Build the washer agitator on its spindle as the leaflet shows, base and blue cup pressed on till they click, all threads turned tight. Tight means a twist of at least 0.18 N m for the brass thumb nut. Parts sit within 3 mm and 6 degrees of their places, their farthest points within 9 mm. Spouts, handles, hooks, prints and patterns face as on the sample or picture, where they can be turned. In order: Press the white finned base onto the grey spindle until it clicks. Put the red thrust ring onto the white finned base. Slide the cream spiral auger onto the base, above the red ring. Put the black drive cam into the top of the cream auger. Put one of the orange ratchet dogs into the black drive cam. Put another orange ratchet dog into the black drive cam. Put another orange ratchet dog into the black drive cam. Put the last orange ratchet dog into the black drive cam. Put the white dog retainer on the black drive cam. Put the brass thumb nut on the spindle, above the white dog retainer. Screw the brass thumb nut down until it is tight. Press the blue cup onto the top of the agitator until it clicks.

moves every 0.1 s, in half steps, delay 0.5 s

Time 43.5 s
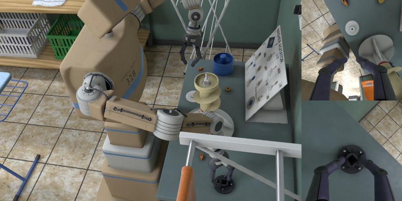C546 R535822437517594470413500451033t500475646i500525647e485723438 L512768566481595474582500443021t500519646i500481647e511697636

R505398553500470500500 L525576546530460484500e517506469
R508392569500466500500 L525586555535456484500e522506455
R510392580500466500500 L524592560539456487500e528510442
R508392584500466500500 L525592562541456490500e531524435
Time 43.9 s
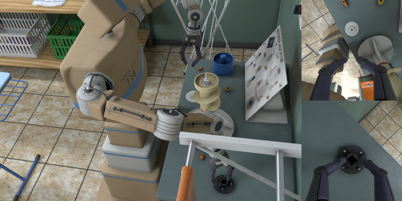C546 R535821437517594471413500450029t500477645i500523646e485722437 L512769566484595475584500445021t500519646i500481647e511696636

R508390584501464502500 L528592563540456493500e530542433
R507388579499458503500e495422538 L526590559536458495500
R508386577498452501500e486418536 L523588554531460498500
R504384570500446500500e479422527 L514576536522468498500
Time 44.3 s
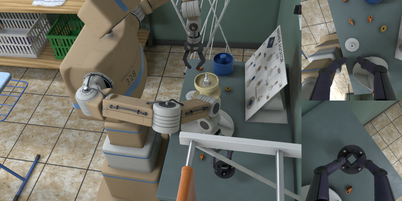C546 R536802446523594474424501435029t500477645i500523646e484709435 L518785576497600492595501469021t500519646i500481647e514697631

R501382564501444502500 L506558518515478498500
R500384556501442502500 L499530503
R499390549500442500500 L497510499502498499500
R495392551502442499500 L497498499500500500500
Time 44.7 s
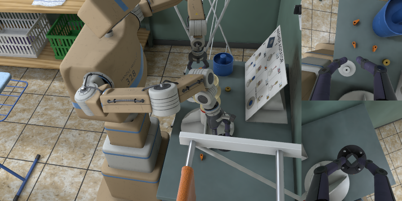C546 R539780463529594481444500417029t500477645i500523646e484693442 L524804589499598519600501500021t500519646i500481647e520704618

R491394556500442500500
R482398564500444500500 L499496498
R470404576500446500500
R451426589501452502500
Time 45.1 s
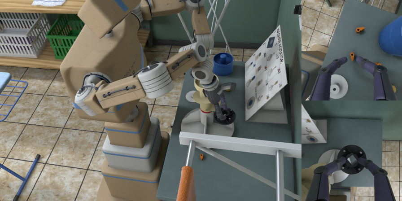C546 R540756477533594493481500402029t500477645i500523646e478678446 L526817595495595530599500517021t500519646i500481647e522714611

R438456592501460502500
R445488576500466500500
R462512550500472500500
R480516521503482501500
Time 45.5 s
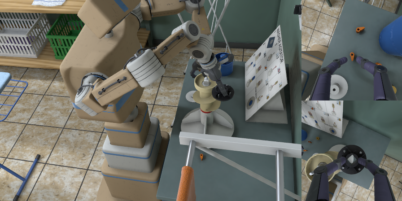C546 R538735489534594507522500402029t500477645i500523646e472667449 L526817595495595530599500517021t500519646i500481647e522715611

hold
hold
R496498500
hold
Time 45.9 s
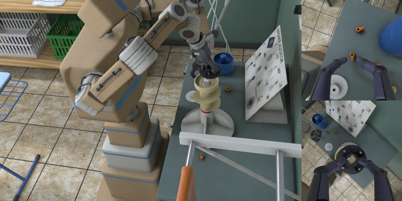C546 R528725508530594517550499414029t500477645i500523646e468661456 L526817595495595530599500517021t500519646i500481647e522715611

hold
R496508498500498500500
R496518498500496500500
R497526499
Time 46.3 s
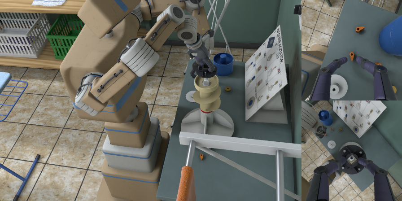C546 R526727510528594520557500418029t500477645i500523646e469662455 L526817594495595530599500517021t500519646i500481647e522715611

R497528499
R496528498
R496526498501500497500
R496522498
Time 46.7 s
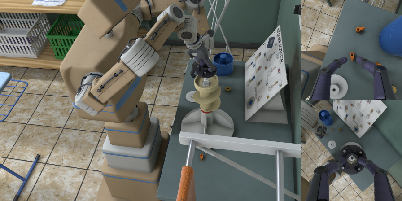C546 R525728511528594520557500418029t500477645i500523646e469663455 L526817595495595530599500517021t500519646i500481647e522715611

R496518498
R497514499
R497514499
R497514499
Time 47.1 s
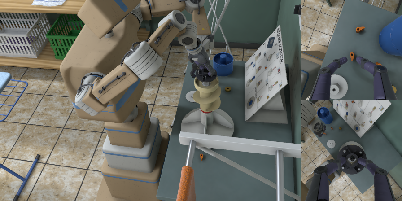C546 R525734511528594520558500419029t500477645i500523646e472665453 L526817595495595530599500517021t500519646i500481647e522715611

R496516498
R497516499
R497514499
R497508499
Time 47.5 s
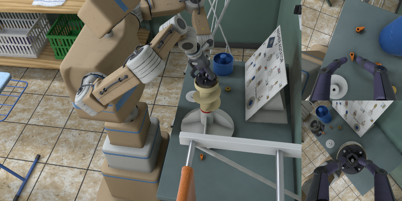C546 R525738511528594520558500419029t500477645i500523646e473668452 L526817594495595530599500517021t500519646i500481647e522715611

R497506499
hold
hold
hold
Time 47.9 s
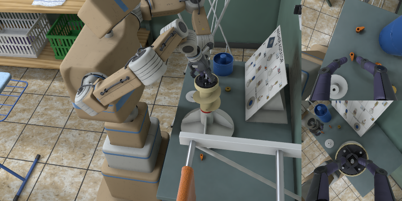C546 R526742511528594520558500419029t500477645i500523646e474669451 L526817594495595530599500517021t500519646i500481647e522715611

Rt500511497i500483495 L499504498500502500500
Rt500501500i500499500 L499514498500504500500
Rt500498500i500502500 L499522498
Rt500496500i500504500 L499522498
